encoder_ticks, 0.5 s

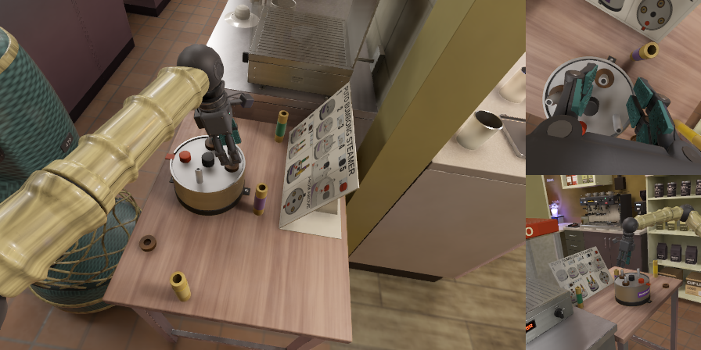R joints 124 40 76 114 103 82 69, 676 -82 205, 25 2 -97, 5 -100 0, 56. Torso joints 461. Camera 710 -579 756, 7 61 -79, 100 1 10
3454,2501,2912,3346,3220,2980,2830,56,461

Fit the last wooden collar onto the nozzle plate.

3489,2635,2913,3465,3277,3034,2848,56,460
